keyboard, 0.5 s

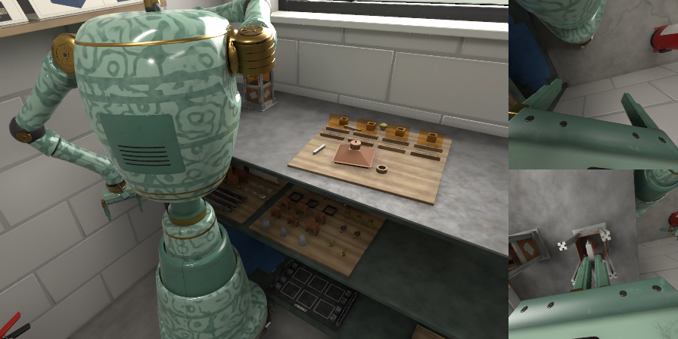R -200 418 1361, 8 100 -5, -61 1 -79, 8. L -560 851 1049, -1 100 1, -91 0 -42, 110. Base. Camera 1497, -3 54 84, 100 6 0

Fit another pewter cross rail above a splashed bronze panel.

R> a20 f3 s17 x8
